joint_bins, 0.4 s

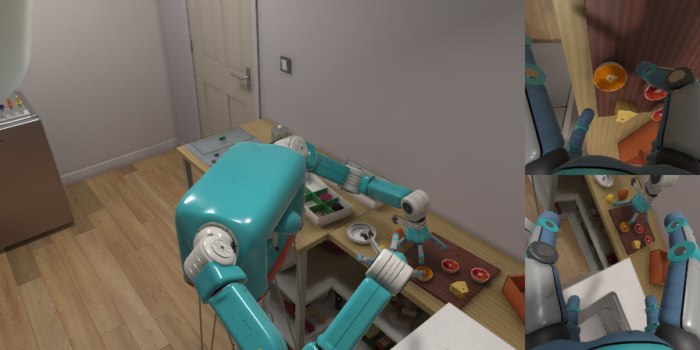R joints 59 44 -22 106 105 -85 67, 428 -96 410, -5 77 -64, 100 3 -4, 126, tips 0 -73 123, 72 0 123, 0 72 123, -72 0 123. L joints 34 42 -28 99 45 -99 -36, 495 317 117, 19 5 -98, -30 96 -1, 70, tips 0 42 123, 96 0 109, 0 -41 123, -93 0 112. Torso joints 524. Base. Camera 467 -916 1172, -34 77 -54, 92 39 -3

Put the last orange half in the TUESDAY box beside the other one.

128 128 128 127 128 128 127 255 128 128 128 128 128 128 128 128 128 128 128 128 129 128 128 126 128 128 127 142 128 128 128 128 128 128 128 128 128 128 128 128 128 148 128 128
